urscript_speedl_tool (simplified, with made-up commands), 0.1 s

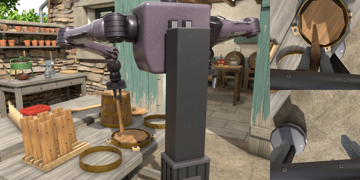R 463 273 1476, -1 100 0, 96 1 27, 110. L -101 324 1324, 11 99 4, 99 -11 -9, 16. Base. Camera 594, 0 19 98, 100 1 0

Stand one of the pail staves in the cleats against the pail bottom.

right: speedl(in_tool([0.000, 0.000, 0.000, 0.00, 0.00, 0.00]), a=5)
right: rq_move(0)
left: speedl(in_tool([0.095, 0.248, 0.041, 0.09, 0.06, -0.67]), a=5)
left: rq_move(253)
set_base([0.000, 0.000, 0.00])
